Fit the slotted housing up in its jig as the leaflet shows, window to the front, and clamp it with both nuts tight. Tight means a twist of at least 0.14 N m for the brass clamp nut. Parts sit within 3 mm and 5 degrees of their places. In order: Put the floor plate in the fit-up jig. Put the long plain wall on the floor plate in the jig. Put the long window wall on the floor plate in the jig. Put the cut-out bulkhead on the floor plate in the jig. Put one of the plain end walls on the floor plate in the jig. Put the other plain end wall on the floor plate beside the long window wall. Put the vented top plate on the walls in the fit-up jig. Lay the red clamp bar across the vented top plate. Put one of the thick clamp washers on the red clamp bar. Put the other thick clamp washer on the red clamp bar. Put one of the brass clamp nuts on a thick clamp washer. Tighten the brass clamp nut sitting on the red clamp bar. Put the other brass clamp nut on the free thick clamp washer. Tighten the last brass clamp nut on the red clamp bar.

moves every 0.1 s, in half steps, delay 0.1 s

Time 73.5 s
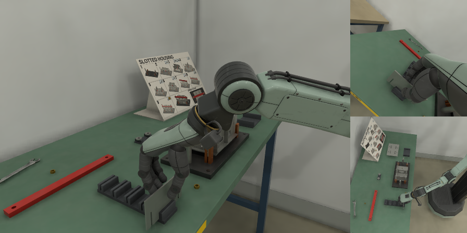C519 R493578363495600502409495541017t520538649i528575650m505573650r483574645e610534360

Rt500504500i500496500m500495500r500496500
Rt500504500i500496500m500495500r500496500
Rt500504500i500496500m500495500r500496500
Rt500504500i500496500m500495500r500495500
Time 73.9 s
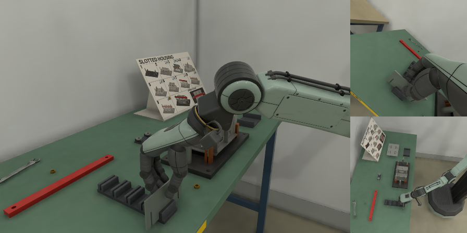C519 R493578363495600502409495541005t520544649i528569650m505567650r483569645e610534360

Rt499504500i500496500m500496500r500495500
Rt499501500i500499500m500499500r500495500
Rt501509497i499496498m500498498r500496500
Rt502518493i499491496m500495497
